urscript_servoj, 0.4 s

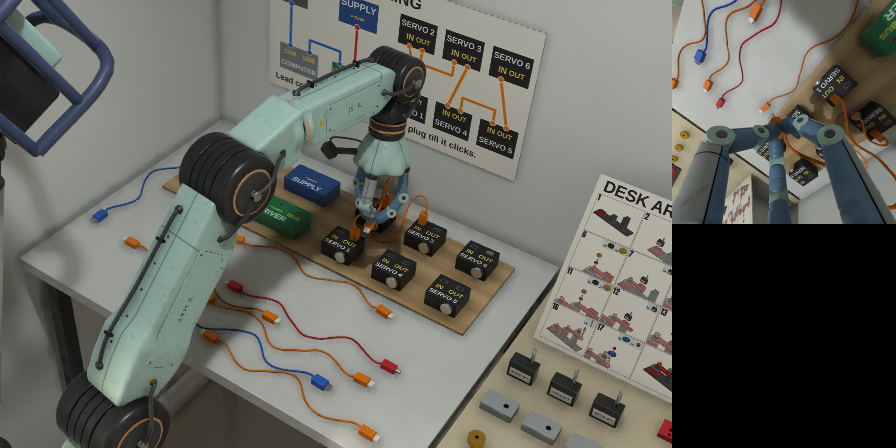R joints 9 19 60 -2 96 -17, 513 -91 166, -16 -5 -99, 98 14 -16, 10, tips 0 -14 140, 13 -4 143, -10 -5 143. Torso joints 56. Base. Camera -564 -673 1152, 66 40 -64, 56 -83 5
servoj([0.1631, 0.3314, 1.0485, -0.0327, 1.6772, -0.3043])
rq_move(237)
set_thumb([0.000, -0.014, 0.140])
set_index([0.013, -0.004, 0.143])
set_middle([-0.010, -0.005, 0.143])
set_torso([0.056])
set_base([0.000, 0.000, 0.0000])

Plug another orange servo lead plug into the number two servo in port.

servoj([0.0997, 0.2882, 1.0773, 0.0035, 1.4109, -0.2167])
rq_move(214)
set_thumb([0.000, -0.008, 0.138])
set_index([-0.022, -0.010, 0.117])
set_middle([0.023, -0.010, 0.118])
